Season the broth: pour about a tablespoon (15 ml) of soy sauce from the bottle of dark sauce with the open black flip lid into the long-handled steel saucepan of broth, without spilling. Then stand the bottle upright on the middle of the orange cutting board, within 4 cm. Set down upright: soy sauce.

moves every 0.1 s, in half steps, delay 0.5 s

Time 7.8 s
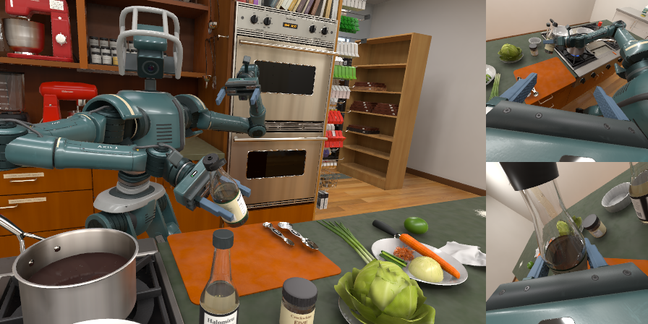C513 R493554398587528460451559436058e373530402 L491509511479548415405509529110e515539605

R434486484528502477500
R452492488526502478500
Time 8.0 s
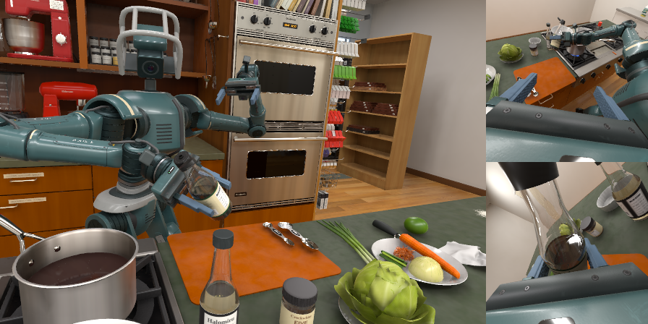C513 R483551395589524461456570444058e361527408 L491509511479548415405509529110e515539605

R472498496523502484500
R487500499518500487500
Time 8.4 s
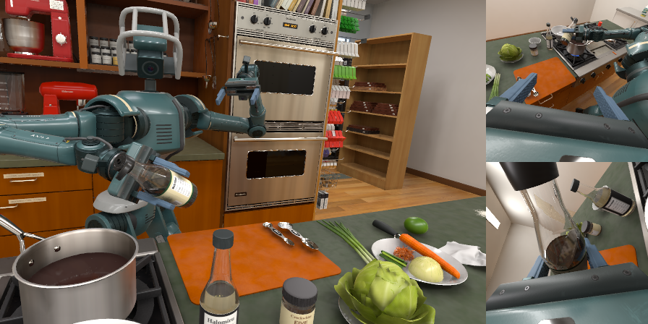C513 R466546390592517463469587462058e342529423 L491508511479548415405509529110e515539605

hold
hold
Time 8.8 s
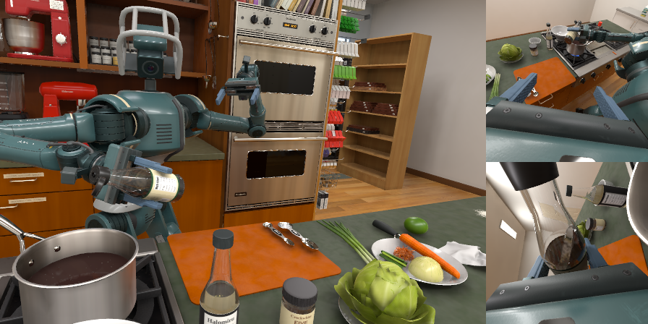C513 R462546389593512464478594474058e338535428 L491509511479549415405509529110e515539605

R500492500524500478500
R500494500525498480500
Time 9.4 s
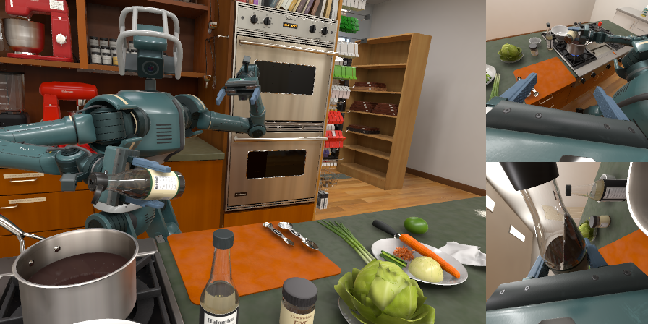C513 R462546390594506465488598485058e339541429 L491509511479549415405509529110e515539605

R500496500515500489500
hold
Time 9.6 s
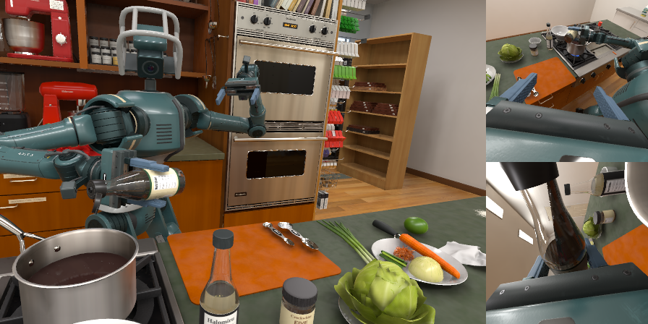C513 R462545389594502466496600494058e339546430 L491509511479549415405509529110e515539605

hold
hold
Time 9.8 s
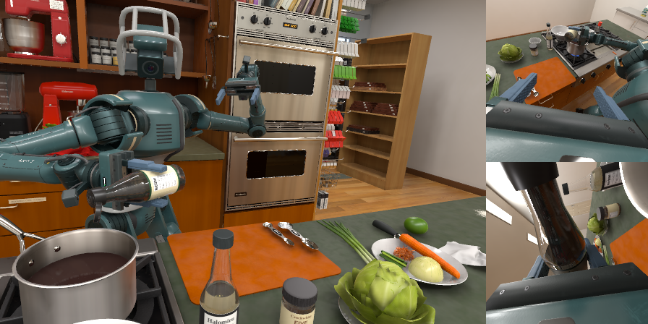C513 R462545389594497466505600505058e339551432 L491509511479549415405509529110e515539605

hold
hold
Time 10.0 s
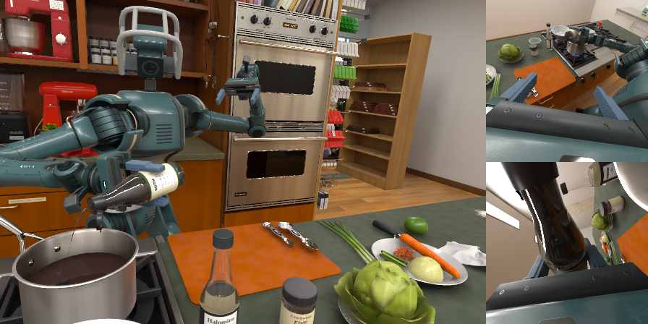C513 R462545389594495465510599511058e340554432 L491509511479549415405509529110e515539605

hold
R500498503498500501500
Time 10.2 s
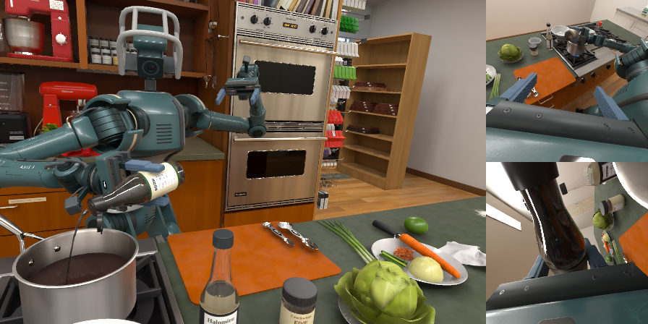C513 R462545389594495466509599511058e340554432 L491509511479549415405509529110e515539605

R500500503489500508500
R500502500477500516500
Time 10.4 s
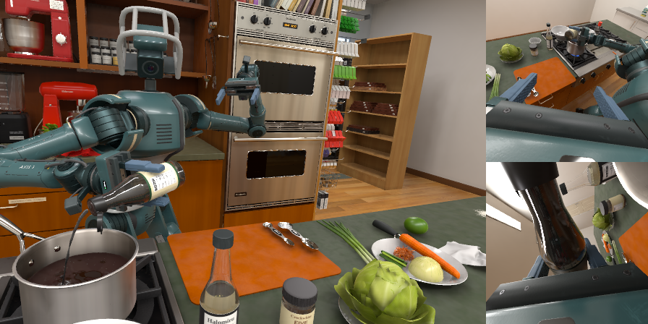C513 R462545389594495465509599511058e340554432 L491509511479549415405509529110e515539605

R501502502474500522500
R501502502474500522500
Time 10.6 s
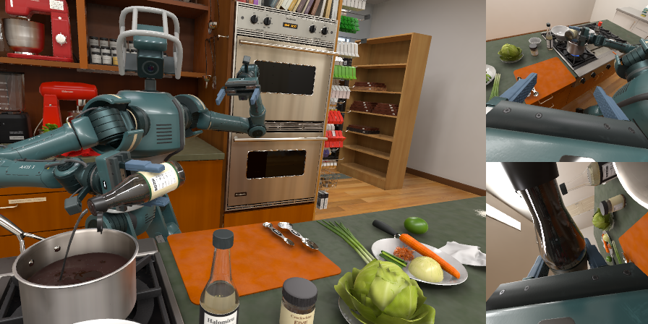C513 R462545389594495465509599511058e340554432 L491509511479549415405509529110e515539605

R501500502475500520500
R500500500475500520500
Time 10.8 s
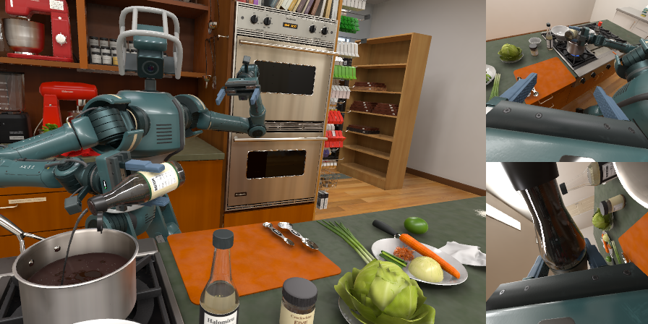C513 R462545390594496466507599508058e340553432 L491509511479549415405509529110e515539605

R500502500475500520500
R500502500477500519500
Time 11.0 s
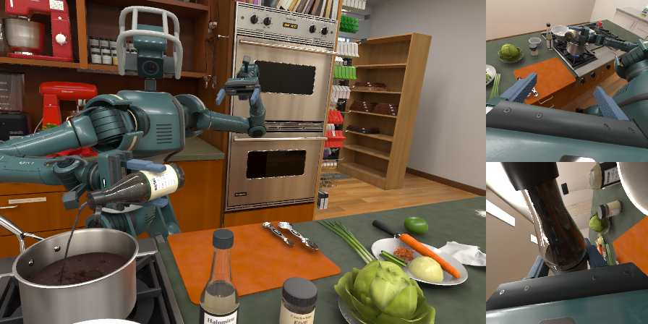C513 R462545389594500466499600498058e339548431 L491509511479549415405509529110e515539605

R500500500484500512500
hold
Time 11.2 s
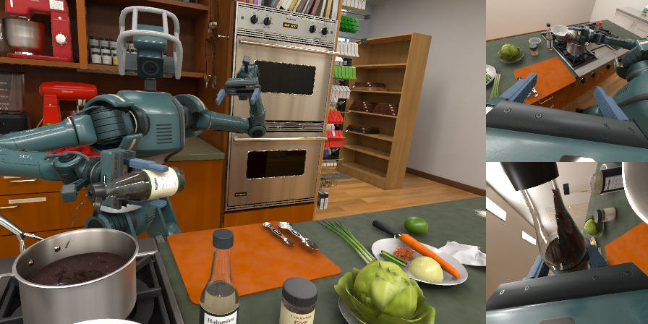C513 R462545390594504466491599489058e339543429 L491509511479549415405509529110e515539605

R500498500
hold
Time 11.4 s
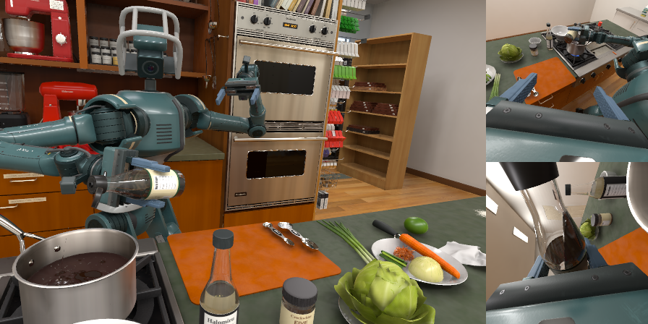C513 R462546389593509465484597480058e338538428 L491509511479549415405509529110e515539605

hold
hold
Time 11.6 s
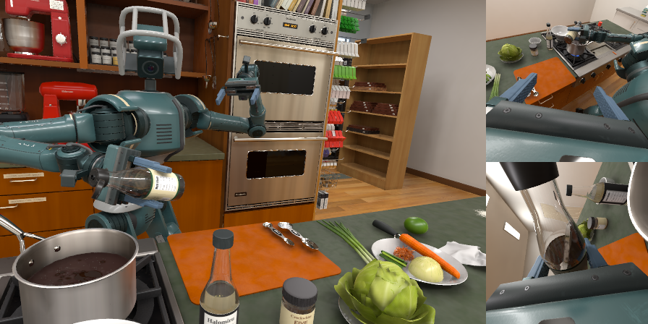C513 R462546389593511465478594473058e339534428 L491509511479549415405509529110e515539605

R512504503495502506500
R527510507488502514500
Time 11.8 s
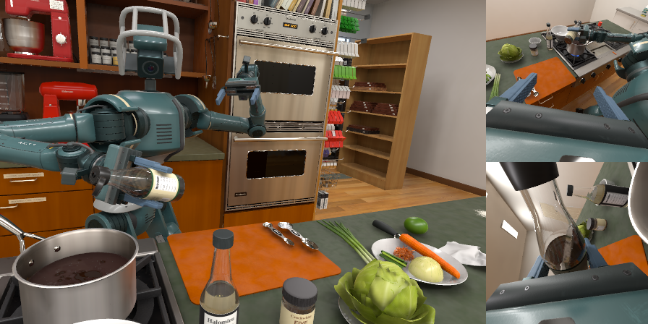C513 R462546389593511465478594473058e339535428 L491509511479549415405509529110e515539605

R546518519480502520500
R557526528474500522500e550498446
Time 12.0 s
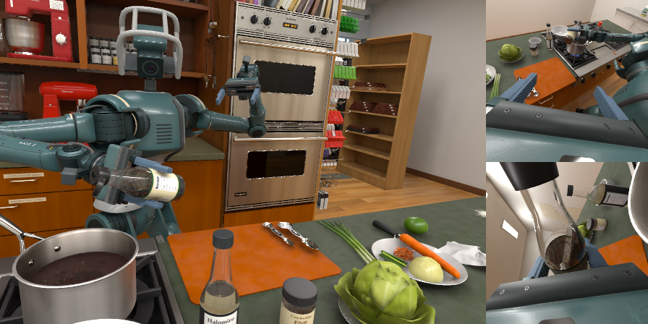C513 R462546389593511465479594473058e339535428 L491509511479549415405509529110e515539605

R564530537472500523500
R569532544470500524500
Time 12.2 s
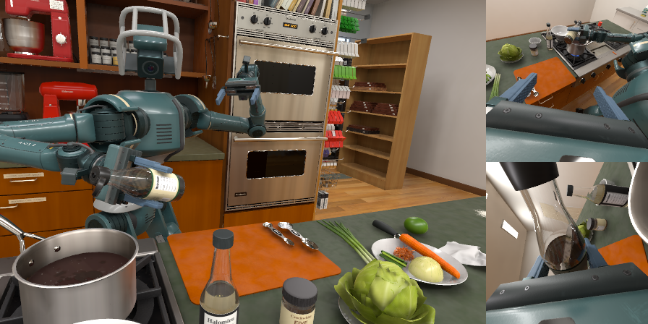C513 R463546390593512464477593472058e339534427 L491509511479549415405509529110e515539605

R570536553472498526500
R570538556472498526500
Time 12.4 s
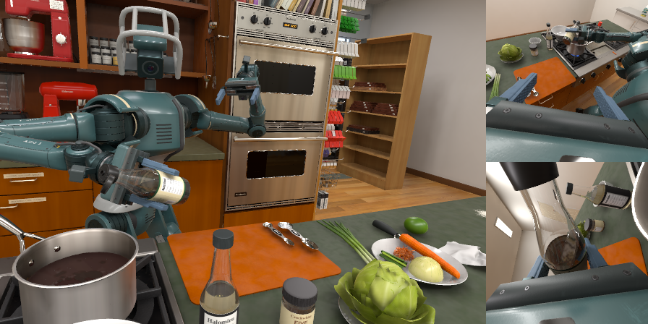C513 R467548391591516462470589465058e343532422 L491509511479549415405509529110e515539605

R568540557472500523500
R567542558472500523500
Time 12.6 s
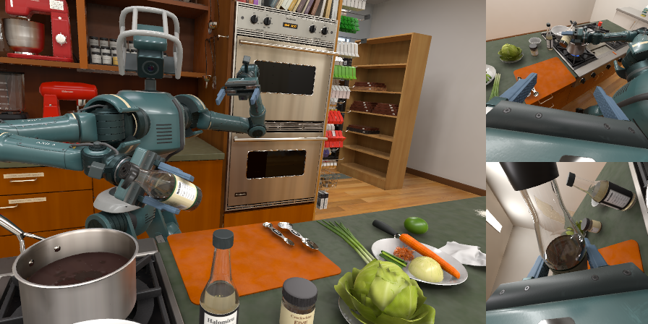C513 R474551395590520461463582456058e350532415 L491509511479549415405510529110e515539605

R563542556470500524500
R557542555472500526500
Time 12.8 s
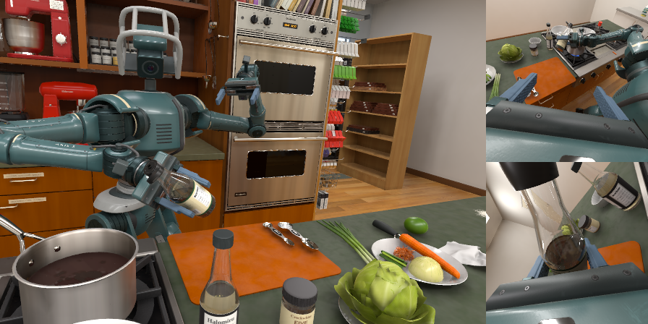C513 R482555400588524459456573447058e361531408 L491509511479549415405509529110e515539605

R553542553472498526500e626506493
R548542549470498524500e620508505
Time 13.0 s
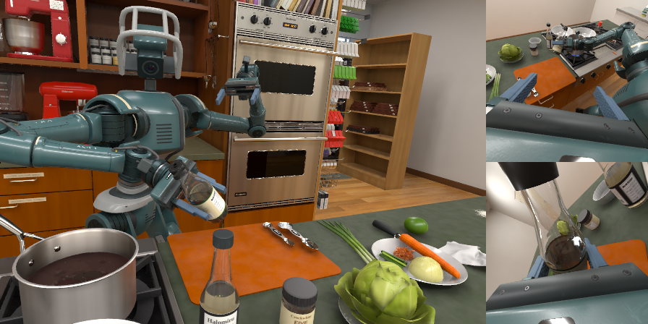C513 R489560406586527456450563440058e374531402 L491509511479549415405510529110e515539605

R542540541472500523500e612508515
R536542536472500523500
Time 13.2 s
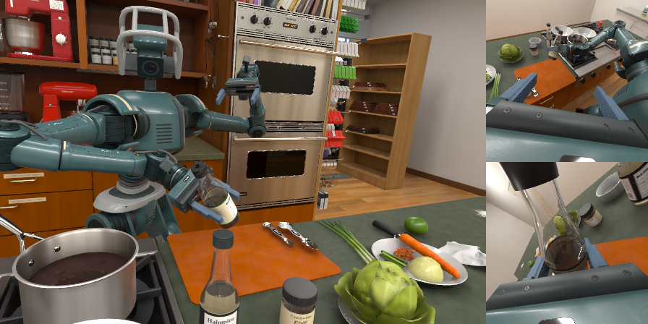C513 R496564412583530453445551434058e388532398 L491509511479549415405509529110e515539605

R528538529472500523500
R519534523475500520500
